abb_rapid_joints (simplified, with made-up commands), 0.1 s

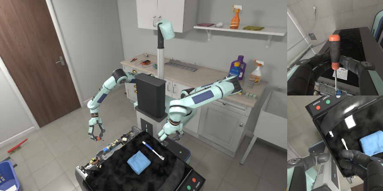R joints -69 -33 98 105 17 93 -23, -388 -348 1091, 0 16 -99, -87 49 8, 31, tips 0 -28 159, 15 26 160, -15 25 160. L joints 20 -62 -123 96 -105 66 55, -579 246 862, -35 -44 -83, 94 -15 -32, 20, tips 0 22 176, 15 -21 177, -15 -20 178. Torso joints 540. Camera -961 -733 1869, 59 60 -54, 69 -73 -6
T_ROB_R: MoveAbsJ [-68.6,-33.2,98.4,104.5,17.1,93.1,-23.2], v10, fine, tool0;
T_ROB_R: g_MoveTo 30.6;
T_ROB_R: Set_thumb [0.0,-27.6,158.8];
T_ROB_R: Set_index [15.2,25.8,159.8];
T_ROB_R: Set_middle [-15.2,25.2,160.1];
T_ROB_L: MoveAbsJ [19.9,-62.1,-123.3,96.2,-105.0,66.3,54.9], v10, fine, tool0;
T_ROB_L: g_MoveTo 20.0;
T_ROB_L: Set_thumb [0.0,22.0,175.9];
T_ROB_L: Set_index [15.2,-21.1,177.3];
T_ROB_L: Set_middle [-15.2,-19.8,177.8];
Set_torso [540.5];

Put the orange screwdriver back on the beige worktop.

T_ROB_R: MoveAbsJ [-68.7,-33.2,98.3,104.6,17.1,93.0,-23.2], v10, fine, tool0;
T_ROB_R: g_MoveTo 30.1;
T_ROB_R: Set_thumb [0.0,-27.3,158.6];
T_ROB_R: Set_index [15.2,25.9,159.7];
T_ROB_R: Set_middle [-15.2,25.1,160.2];
T_ROB_L: MoveAbsJ [24.2,-59.0,-116.8,99.4,-99.2,65.2,53.0], v300, fine, tool0;
T_ROB_L: g_MoveTo 5.1;
T_ROB_L: Set_thumb [0.0,5.9,169.1];
T_ROB_L: Set_index [15.2,-7.0,172.3];
T_ROB_L: Set_middle [-15.2,-9.9,174.2];
